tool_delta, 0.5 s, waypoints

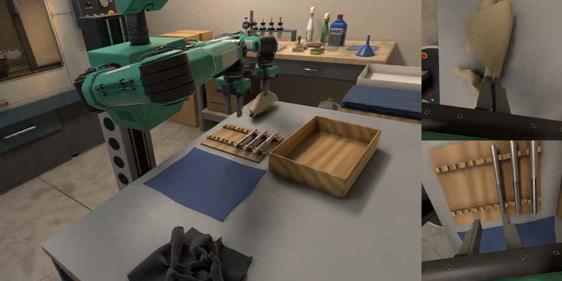R 58 376 892, 0 100 -1, 80 0 -61, 34. L 220 418 1196, 1 100 -1, 82 -1 -57, 3. Base. Camera 514, -3 48 88, 100 6 0

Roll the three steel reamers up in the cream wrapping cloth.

R500500500 L499529520500500500497
